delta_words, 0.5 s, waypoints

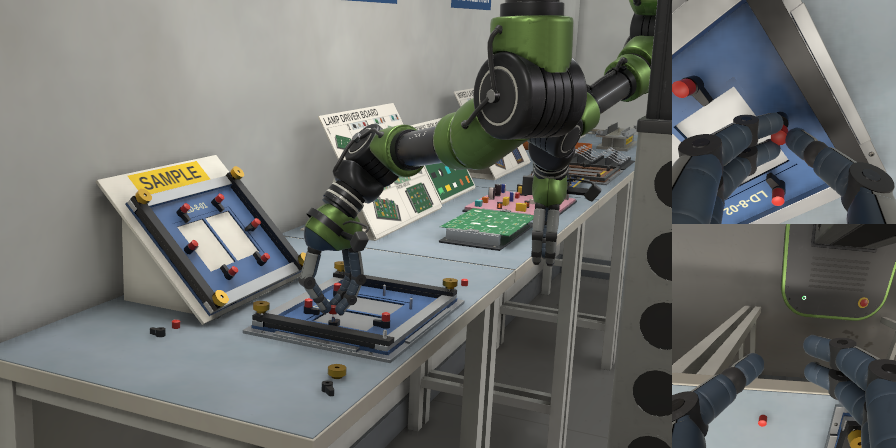R 374 387 1529, 0 100 0, -28 0 -96, 30, tips 0 -24 146, 12 23 147, -12 23 147. L 4 423 1325, 0 100 0, -90 0 -44, 2, tips 0 10 145, 12 -10 147, -12 -9 147. Base. Camera 468, 1 22 98, 100 -3 0

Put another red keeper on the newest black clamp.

R right 0 ccw 1 close 1t500500500i500500500m500500500 L down 11 near 1 tipaway 0 close 2t500496498i500504498m500503499 B500500500
